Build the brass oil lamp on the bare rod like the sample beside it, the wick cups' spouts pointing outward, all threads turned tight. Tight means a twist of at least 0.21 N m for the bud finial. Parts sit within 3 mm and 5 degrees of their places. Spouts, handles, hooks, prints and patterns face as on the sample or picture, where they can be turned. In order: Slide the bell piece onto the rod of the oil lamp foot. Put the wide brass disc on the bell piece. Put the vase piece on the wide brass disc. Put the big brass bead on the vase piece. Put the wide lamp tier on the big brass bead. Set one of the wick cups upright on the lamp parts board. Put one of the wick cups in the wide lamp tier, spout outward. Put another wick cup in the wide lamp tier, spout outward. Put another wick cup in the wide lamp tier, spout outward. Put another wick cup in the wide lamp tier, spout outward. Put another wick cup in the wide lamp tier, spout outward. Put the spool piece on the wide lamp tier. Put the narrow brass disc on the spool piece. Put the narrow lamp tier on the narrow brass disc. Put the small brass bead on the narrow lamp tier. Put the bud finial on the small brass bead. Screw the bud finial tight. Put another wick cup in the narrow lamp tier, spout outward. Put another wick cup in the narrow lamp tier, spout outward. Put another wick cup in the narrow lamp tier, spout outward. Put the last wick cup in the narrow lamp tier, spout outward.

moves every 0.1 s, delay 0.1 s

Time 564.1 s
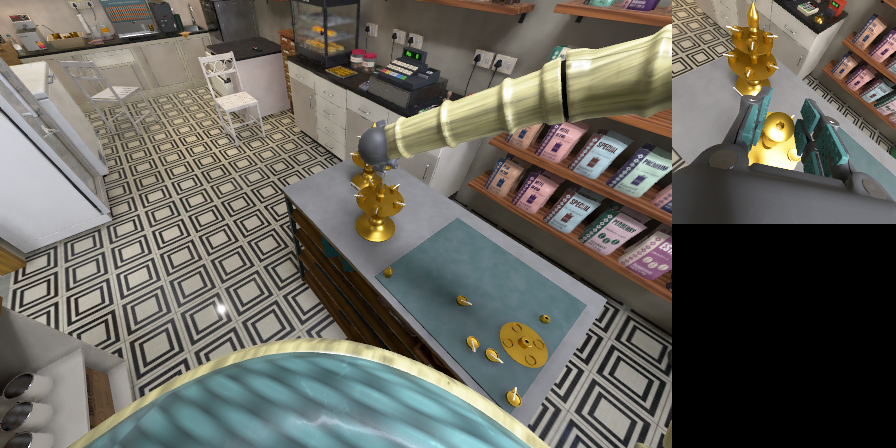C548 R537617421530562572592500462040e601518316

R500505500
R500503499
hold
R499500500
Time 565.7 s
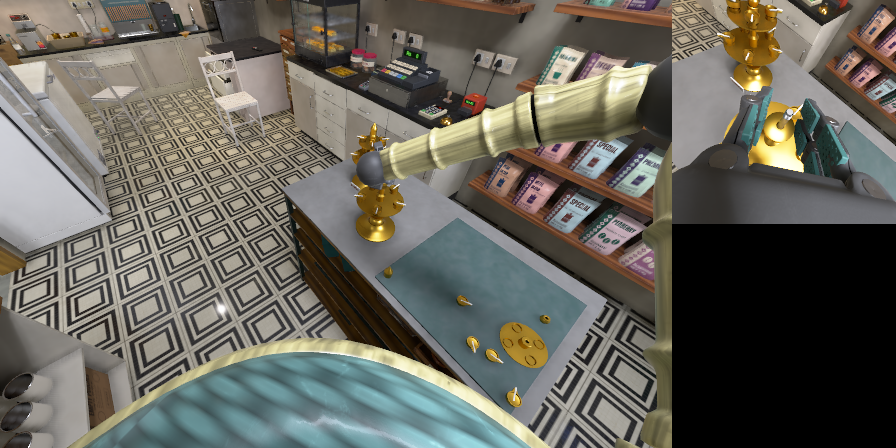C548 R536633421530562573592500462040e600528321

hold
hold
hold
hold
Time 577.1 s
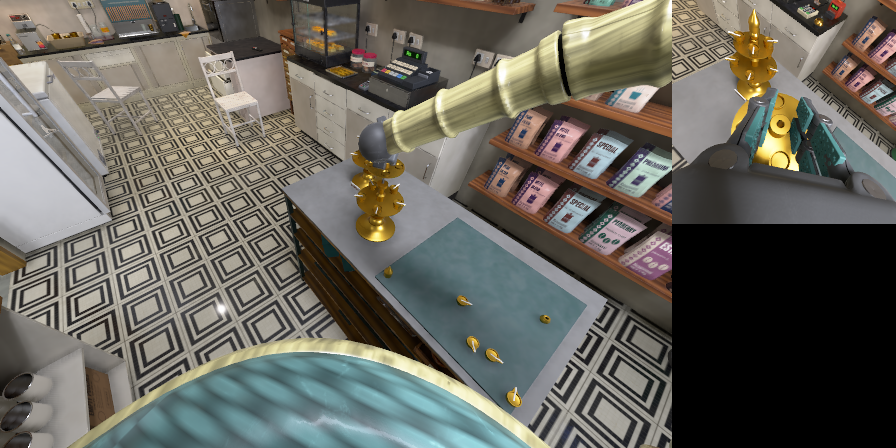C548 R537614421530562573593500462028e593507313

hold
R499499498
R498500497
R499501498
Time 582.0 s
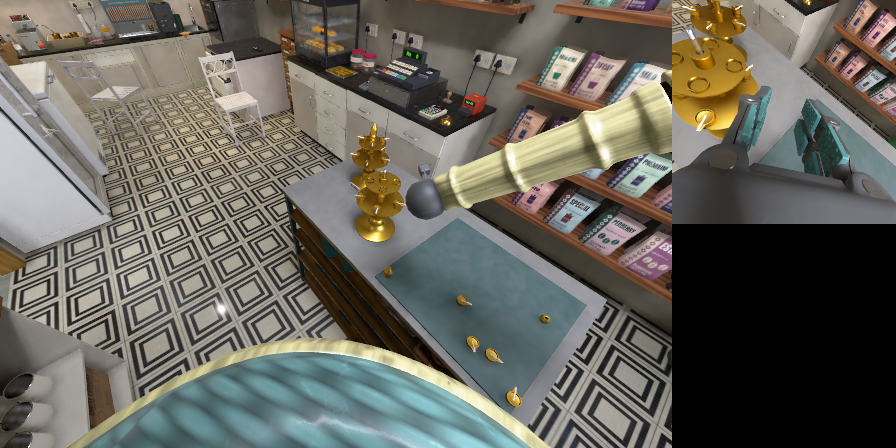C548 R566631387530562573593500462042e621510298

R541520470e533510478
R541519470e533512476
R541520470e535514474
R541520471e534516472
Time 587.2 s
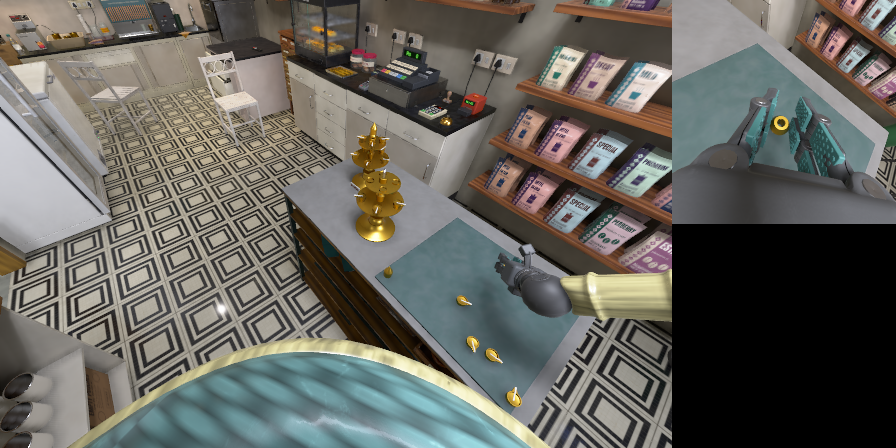C548 R618657354530562573592500462026e661531259

R461477532
R461477533
R461477532
R461477531e467480533
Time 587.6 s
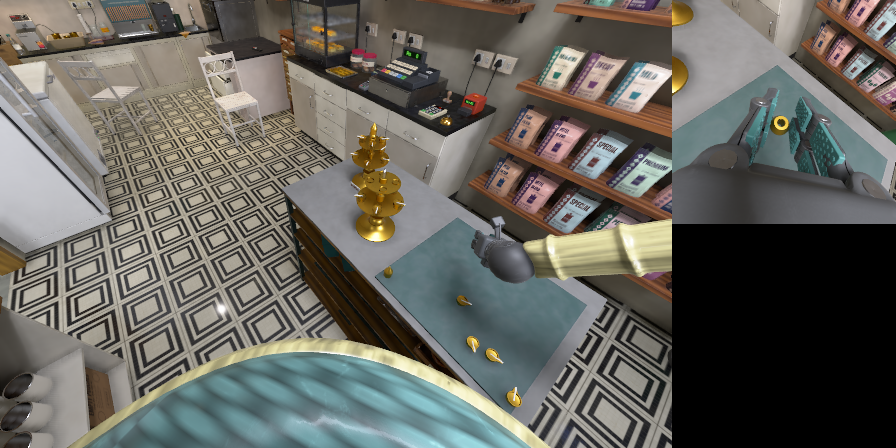C548 R601647367530562573592500462026e649522276

R462477531
R461477531
R461477531
R462477531e464483525
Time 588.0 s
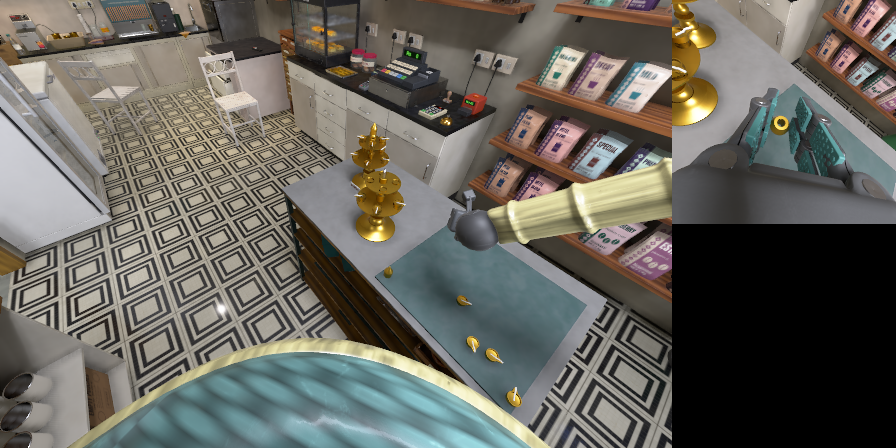C548 R585637381530562573592500462026e634514288

R462477532
R461477532
R461477531
R462477531
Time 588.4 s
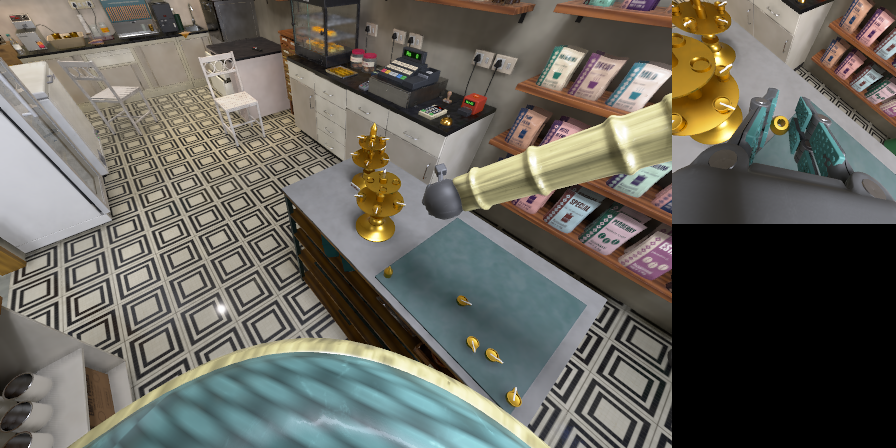C548 R568628395530562573592500462026e619508298

R462477531e463488517
R462477531
R461478531
R461479531
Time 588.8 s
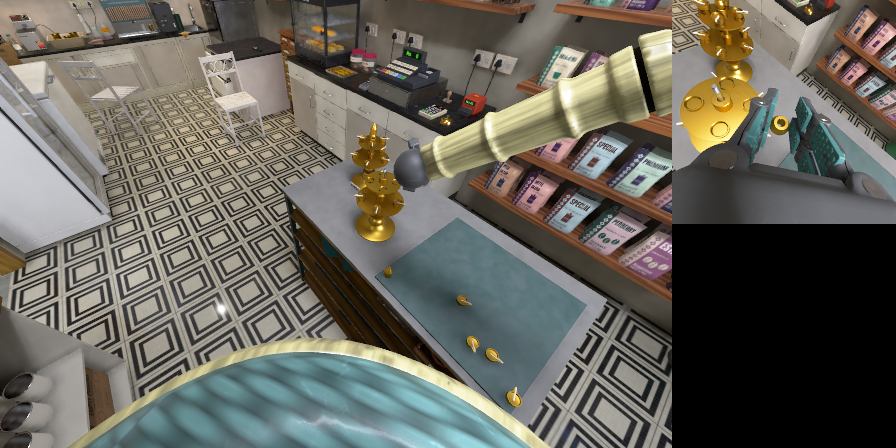C548 R552618408530562572592500462026e603504305

R463481531
R469487526
R476495519
R487504511
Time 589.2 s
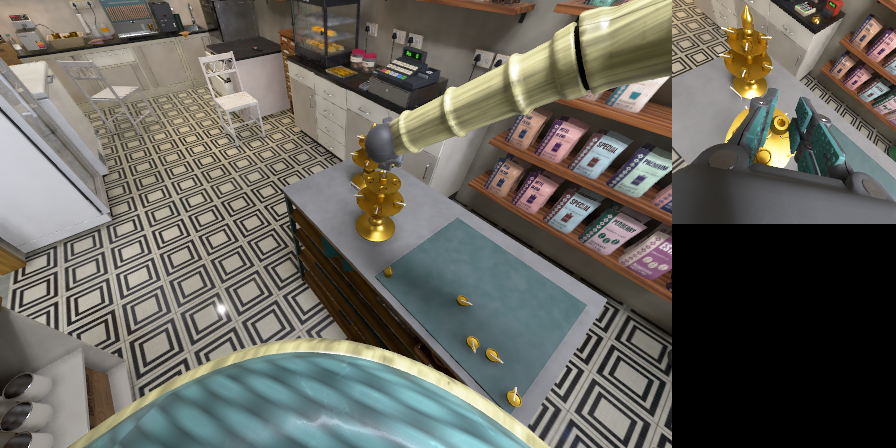C548 R538613420530562572592500462026e592505311

R495509504
R499507500
hold
hold
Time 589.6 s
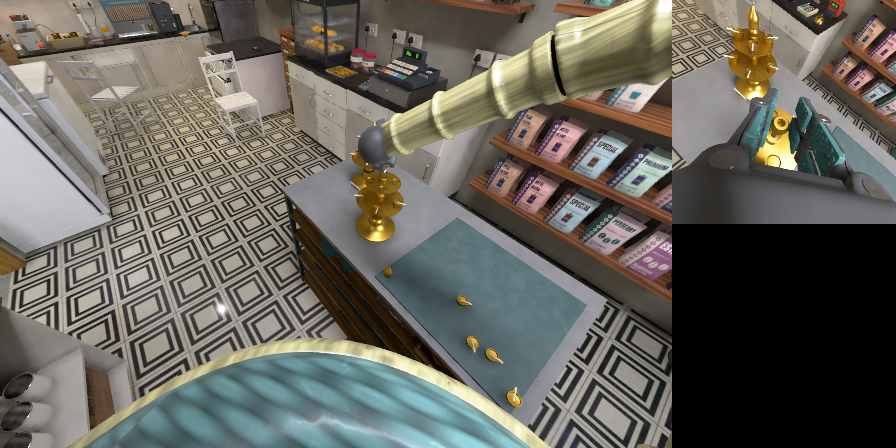C548 R536616421530562573592500462026e590507314

R500500500
hold
hold
hold
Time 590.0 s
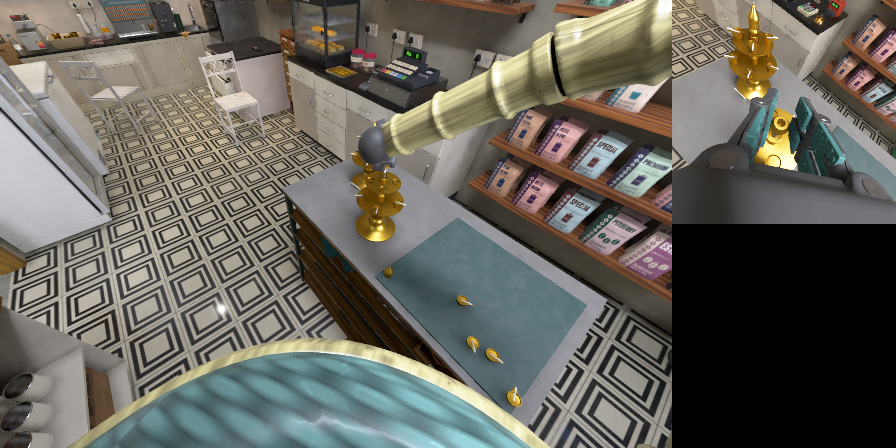C548 R537616421530562573592500462026e590507314

R500500500
hold
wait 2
R500500499
hold
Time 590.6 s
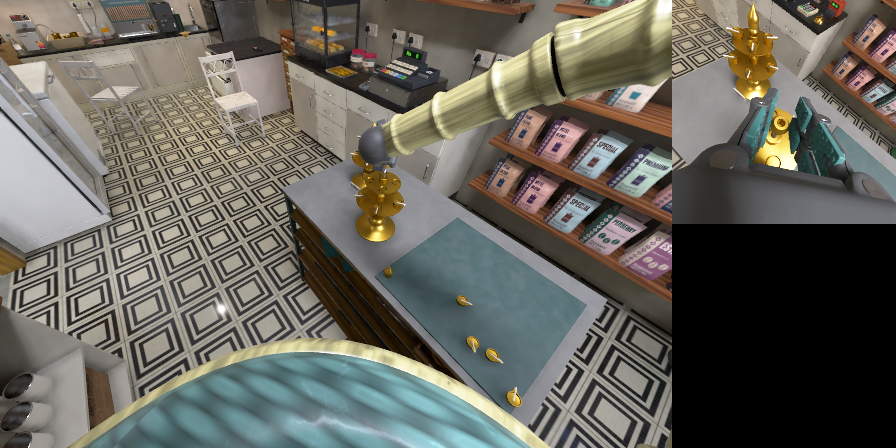C548 R537616421530562573592500462026e590507314

R499502499
R499504499
R500506500
R500506500
R500504500
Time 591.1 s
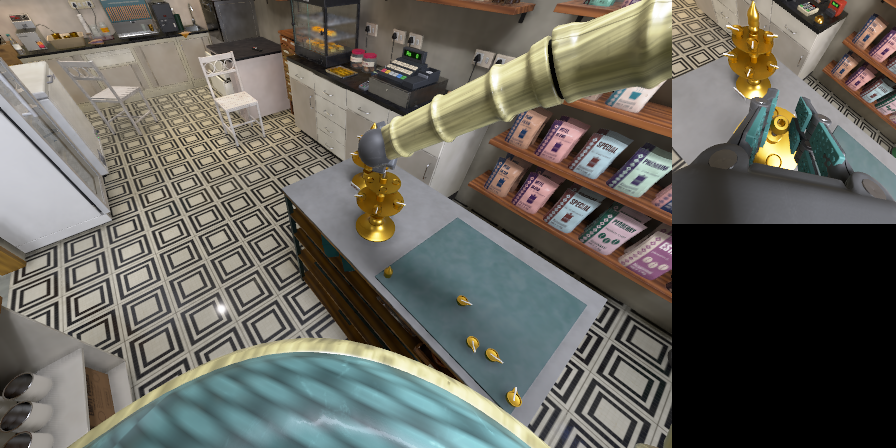C548 R537618421530562573592500462026e590508315

R500502499
hold
hold
hold
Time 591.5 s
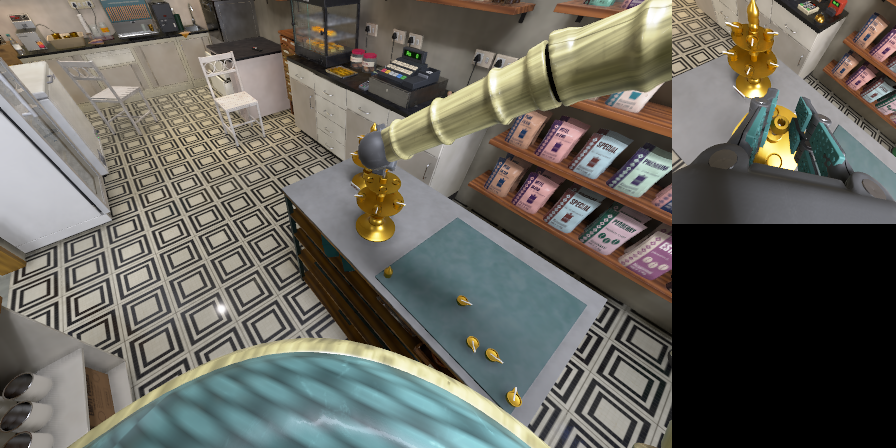C548 R537619421530562573592500462026e590509315

hold
hold
R499499500
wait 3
R499504499
R499509499e496503504
R500512500
R500511500
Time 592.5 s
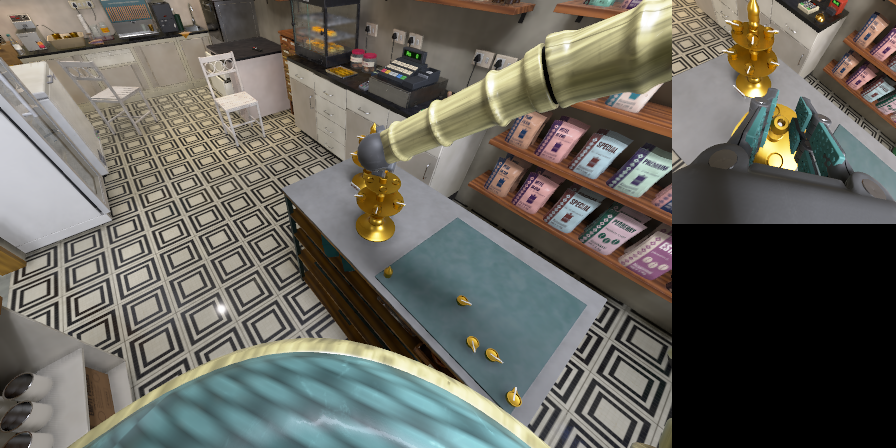C548 R536622420530562573592500462026e589510316

R500510500
R500508500
R499505500
hold
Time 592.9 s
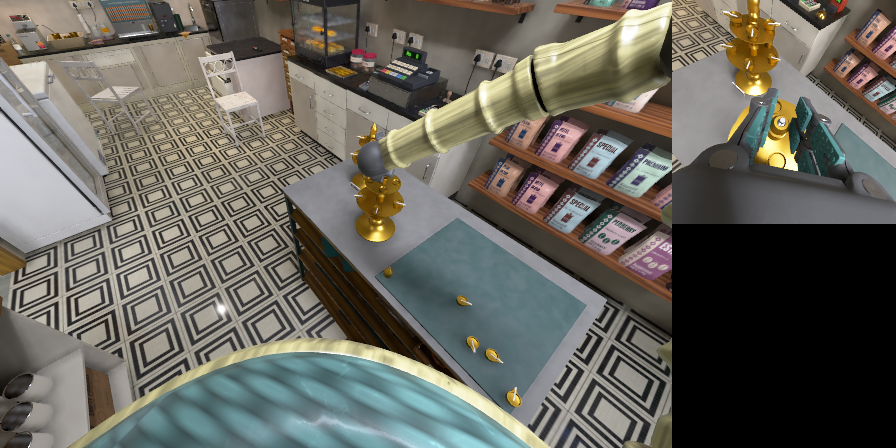C548 R536626421530562573592500462026e589512318

hold
R500500499
R500500499500500500515
R500500500
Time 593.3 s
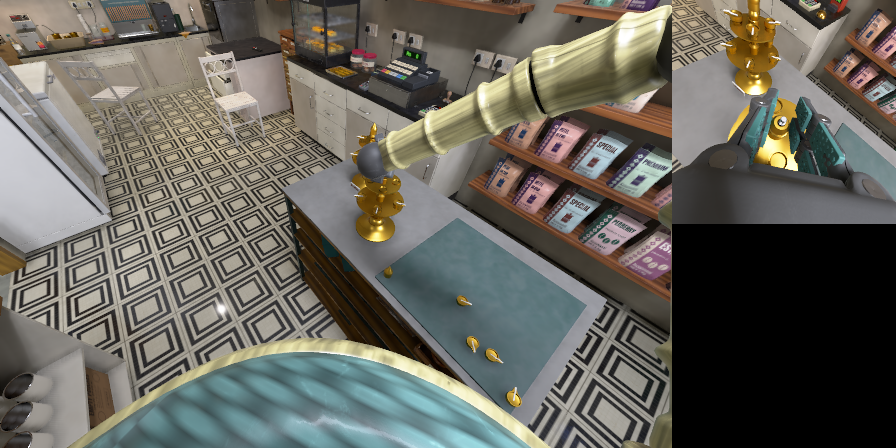C548 R536626420530562573592500462026e589512318

hold
hold
R500499499
R497495493
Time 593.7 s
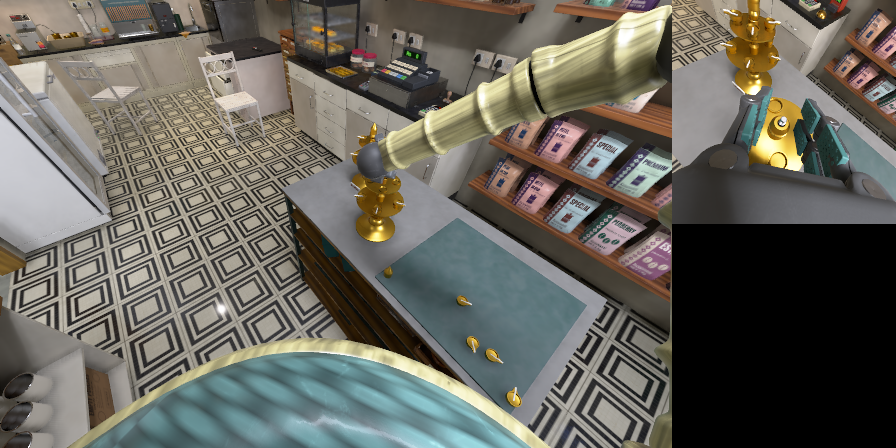C548 R536625420530562573592500462041e589512317

R494491485499500499500
R491489474497498498500
R490491465493494495500
R494503459486487490500
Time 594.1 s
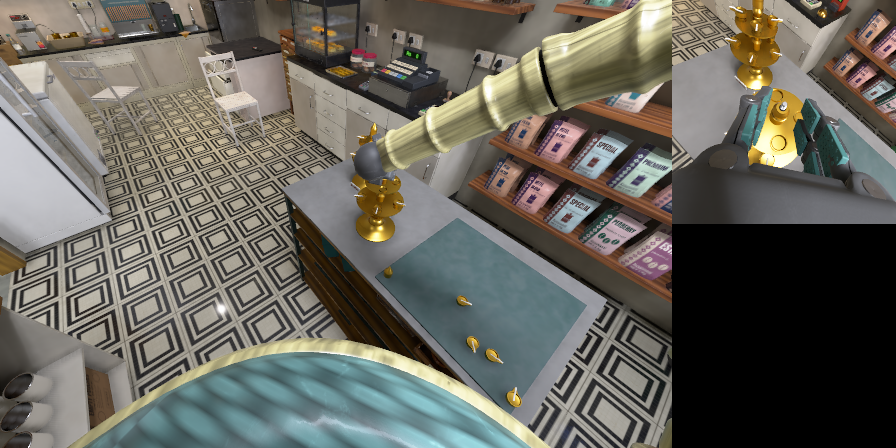C548 R533622410529564571594495466041e589506313

R498518456478479485505
R502529459474473484500
R504534464473471484500e486485493
R507536468474470486500e486490497
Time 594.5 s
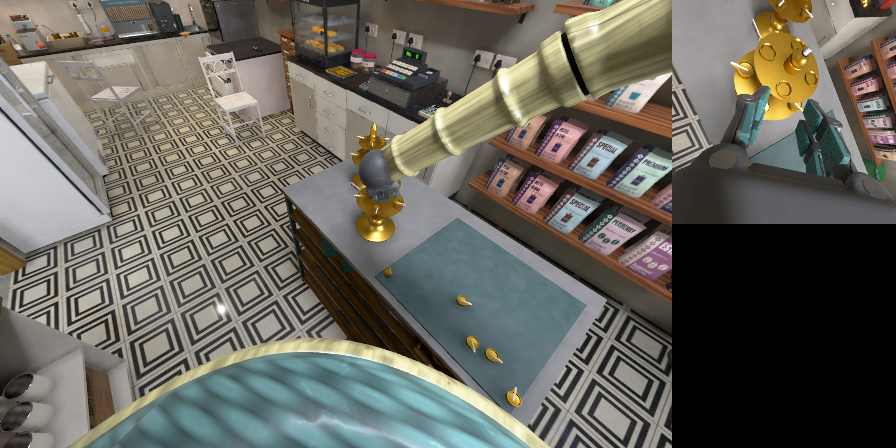C548 R534634391522582553593466515046e586498309

R506534471476469489500
R507534473478470491500
R508534473479470493500
R507533473479469495500
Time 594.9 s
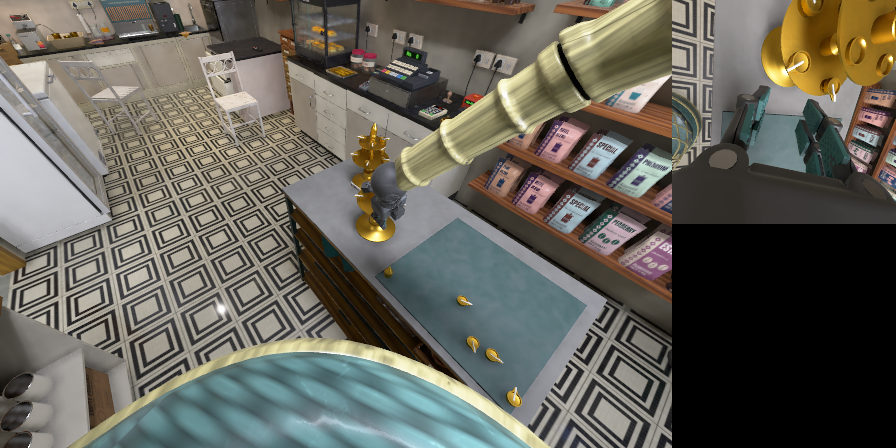C548 R537647380515593535574466559046e588501310

R506532474481468497500
R506534474482467499500
R507535473482467500500
R507538474483468502500
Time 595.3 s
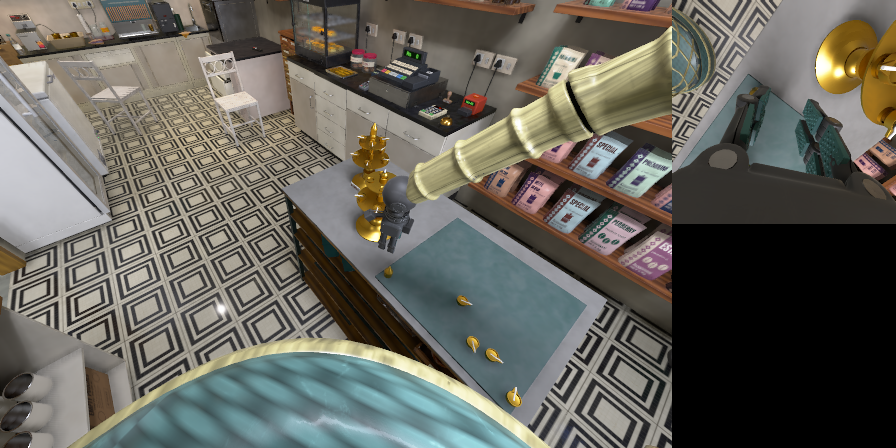C548 R539662369506599512536486592046e602515313

R506537478486471503500
R503530486492482502500
R500519494497492501500
R499509498
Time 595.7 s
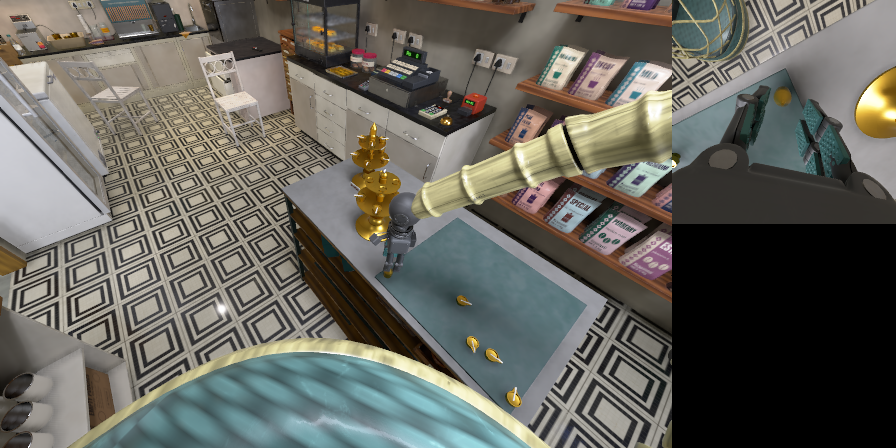C548 R541675362500600499508500600046e610530316

hold
hold
R501506500
R501512500
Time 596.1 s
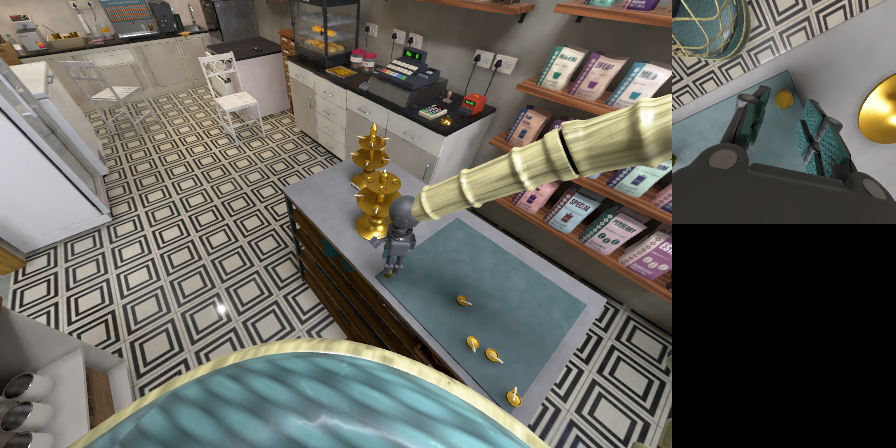C548 R541677362500600499508501600046e611531317

R500518500
R500521500
R500519500
R500515500
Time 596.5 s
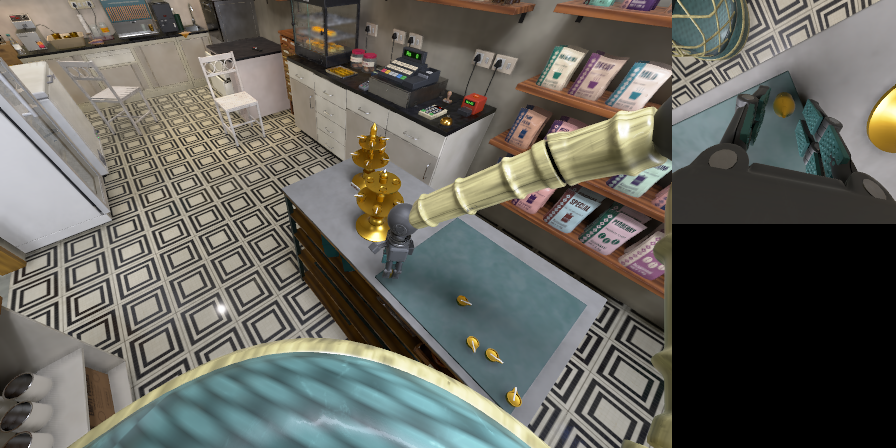C548 R541684362500600499508501600046e609536320

R499512500
R499509500500500500477
R500505500
hold
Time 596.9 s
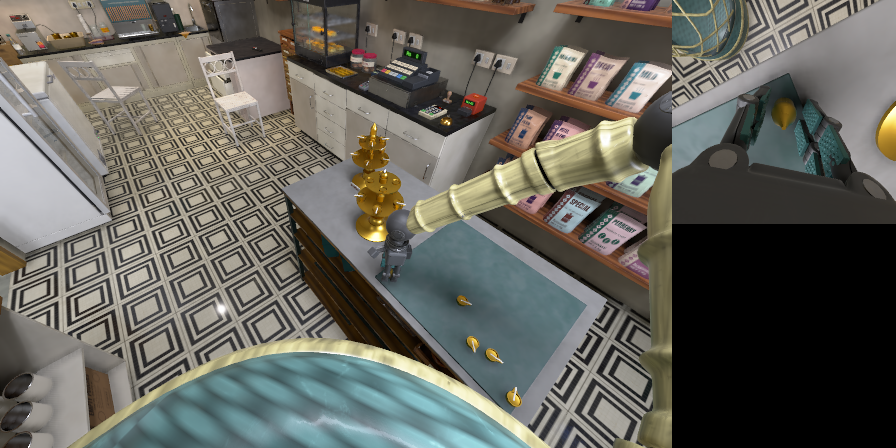C548 R541688362500600499508501600029e609539321

hold
R500499499
R500492499
R500481500
R499466500
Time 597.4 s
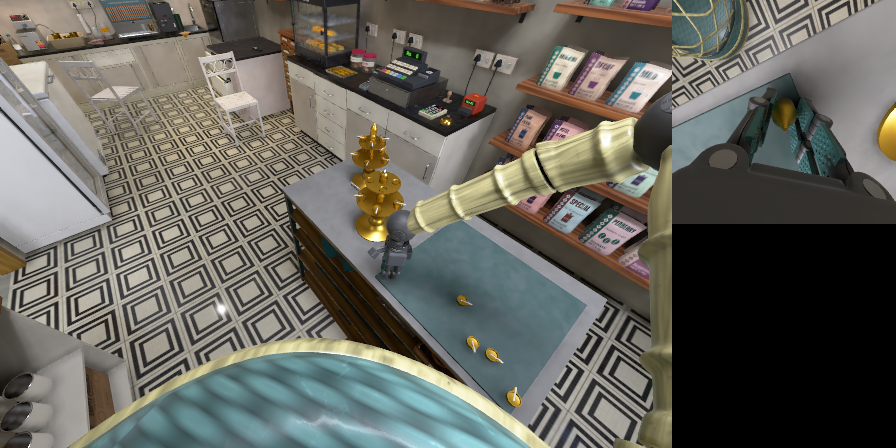C548 R541685362500600499508501600028e609537320

R499454501500499500500e506470484
R499448503500496500500
R499446507500492500500
R499447512499486500500
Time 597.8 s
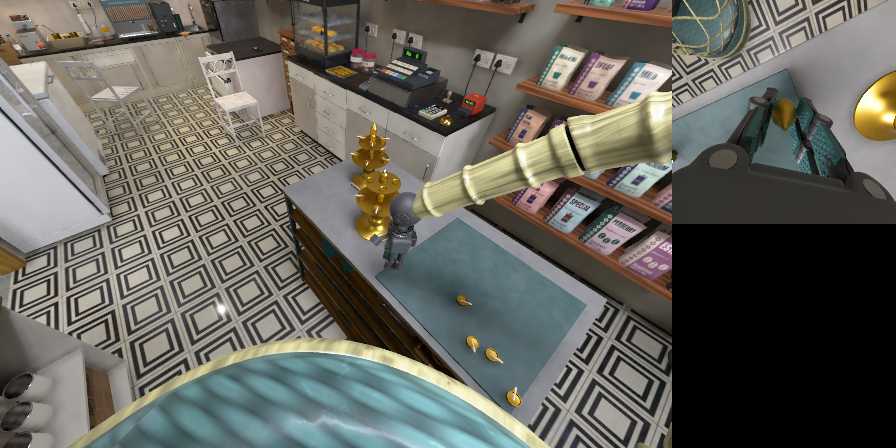C548 R541667363500600500504500600028e614524312

R498448519499480500500
R497452525500472500500
R497455531500466500500
R497459535500461500500e503504500
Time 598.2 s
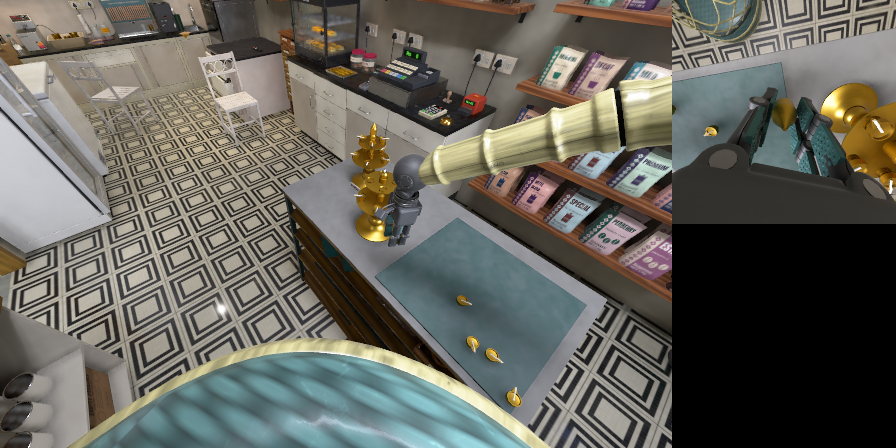C548 R540645372500600499469501595028e618521307

R497461538500458500500
R496463541500456500500
R496466543501455500500
R496469545501454500500
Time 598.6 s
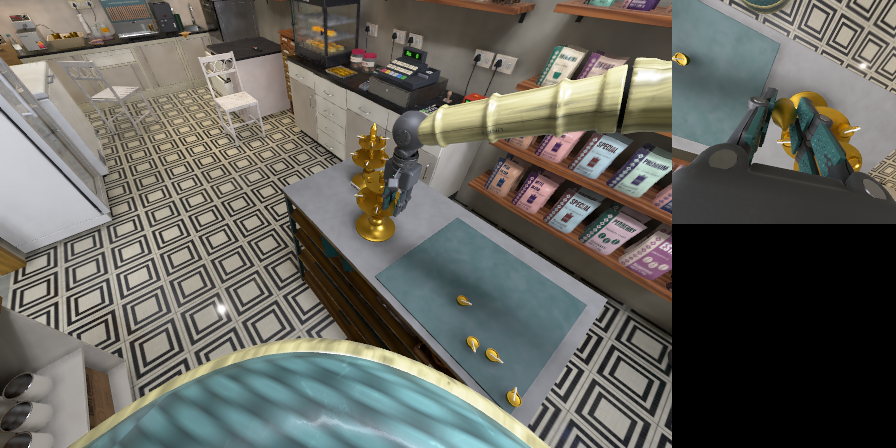C548 R539626391500600499414501552028e617526310

R496471546501455500500
R496474547501455499500e480514519
R495479547501457499500e476514520
R495487540501464500500e479515518
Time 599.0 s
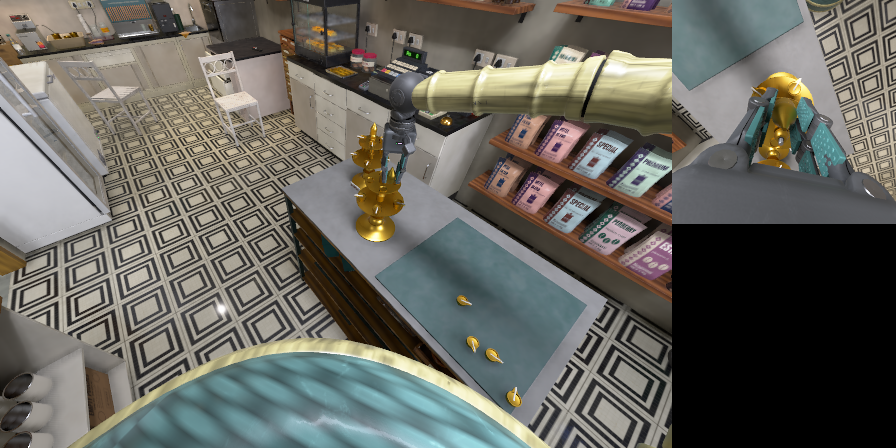C548 R537616409500600499400500495028e609533318

R497496530501472500500
R499505517501483500500
R500510506501493500500
R499507501
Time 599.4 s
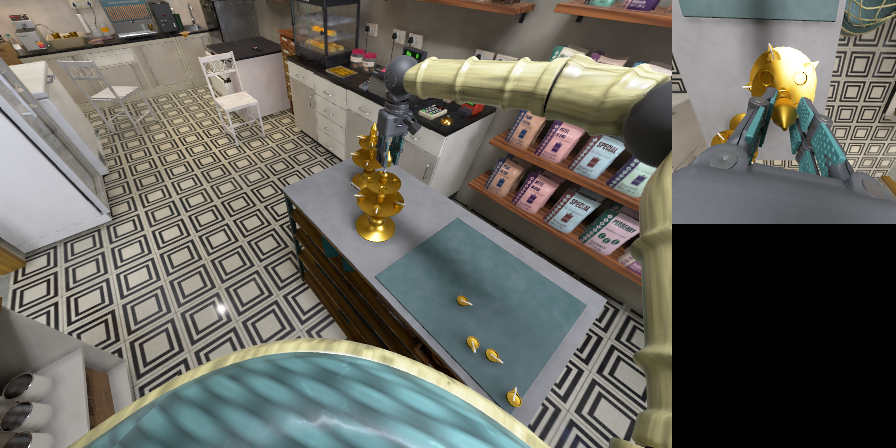C548 R536616420500600499408500461028e605539323

hold
hold
R500500500
hold
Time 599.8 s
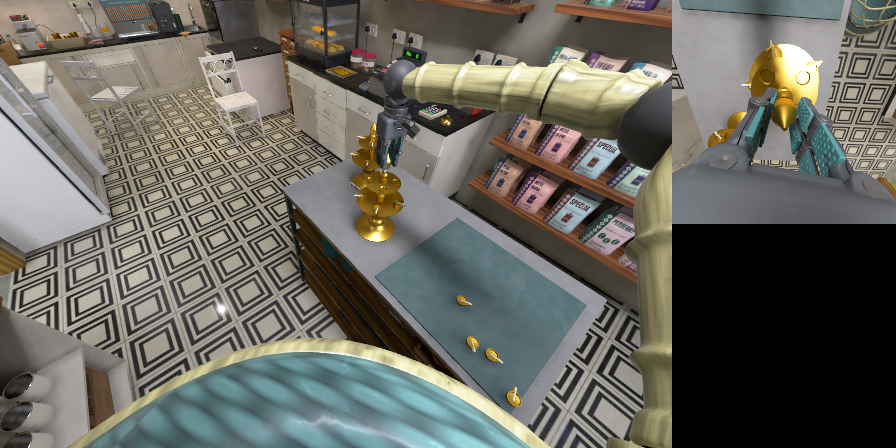C548 R536617420500600499408500461028e605539323

hold
R499500499
R499502499
R499504499
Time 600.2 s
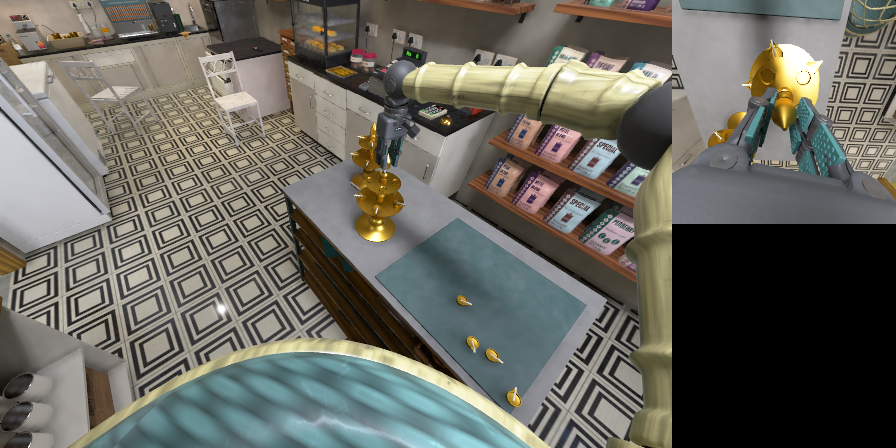C548 R536618420500600499408500461028e605539323

R500505499
R500505499
R500505500
R500505500
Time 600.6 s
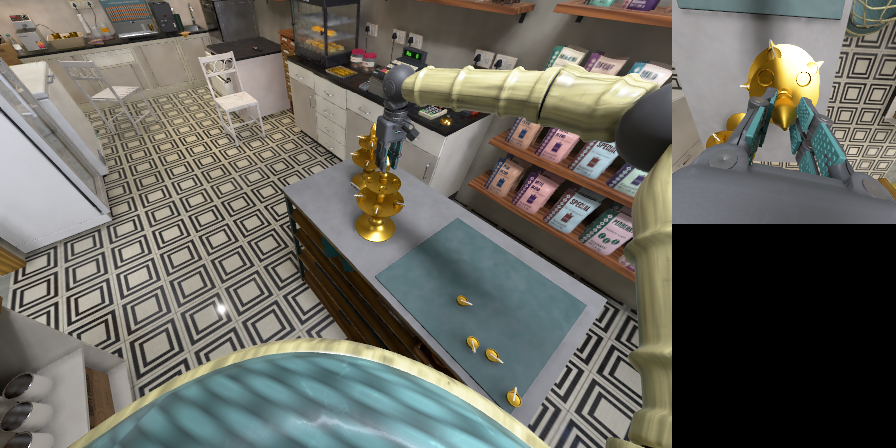C548 R536620420500600499408500461029e605540323

hold
R500499500
hold
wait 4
R500500499500521499490
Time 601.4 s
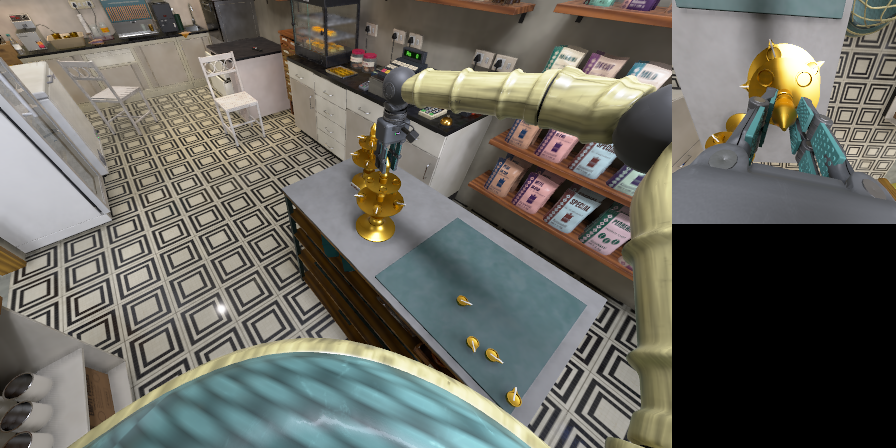C548 R536620420500600499408500461028e605541323

R500500499500543499500
R500500499500552500500
R500500499500552500500
R500500499500553500500e490483499
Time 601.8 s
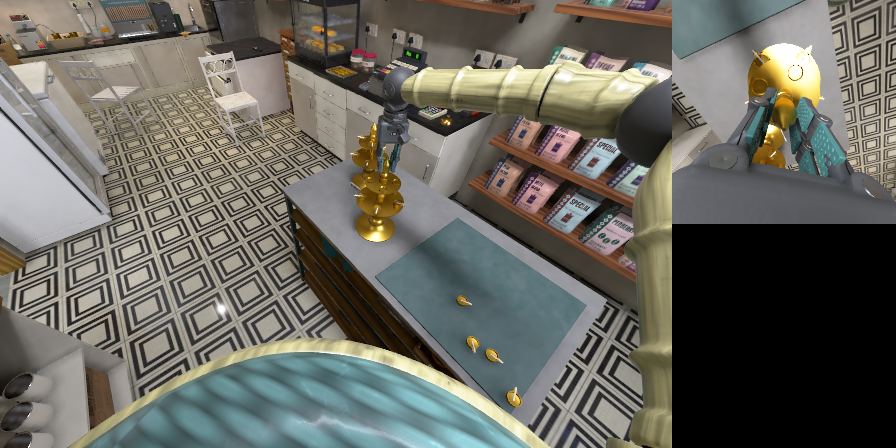C548 R536620420500600500404500529028e603536323

R500500499500554500500
R499500499500554500500
R499500499500554500500
R499500499500555500500
